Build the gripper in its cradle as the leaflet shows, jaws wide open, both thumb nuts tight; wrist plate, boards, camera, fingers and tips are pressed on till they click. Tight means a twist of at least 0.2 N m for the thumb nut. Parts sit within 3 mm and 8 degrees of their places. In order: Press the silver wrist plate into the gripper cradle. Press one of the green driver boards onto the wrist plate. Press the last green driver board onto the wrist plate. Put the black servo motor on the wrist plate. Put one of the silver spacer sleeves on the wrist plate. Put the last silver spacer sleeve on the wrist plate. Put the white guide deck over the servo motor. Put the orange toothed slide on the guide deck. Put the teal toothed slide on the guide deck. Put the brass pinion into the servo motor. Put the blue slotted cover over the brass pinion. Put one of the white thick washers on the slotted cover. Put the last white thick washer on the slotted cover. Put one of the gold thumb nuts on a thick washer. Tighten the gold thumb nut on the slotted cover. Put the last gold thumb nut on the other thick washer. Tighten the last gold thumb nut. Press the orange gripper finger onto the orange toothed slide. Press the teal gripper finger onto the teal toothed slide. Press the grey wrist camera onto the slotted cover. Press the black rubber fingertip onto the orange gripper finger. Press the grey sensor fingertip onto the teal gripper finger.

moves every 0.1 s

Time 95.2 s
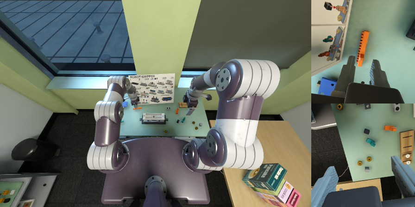C558 R554653342500600500499500600094e551543295 L454714381500600499514500401028e454598343 E500558

L497505499
L494512499
L494519499
L497523499
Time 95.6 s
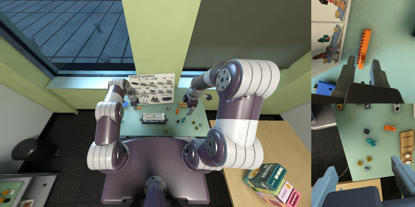C558 R554653342500600500499500600094e551543295 L453720381500600499514499401028e453603343 E500558

L499520499
L500513500
L500506500
hold
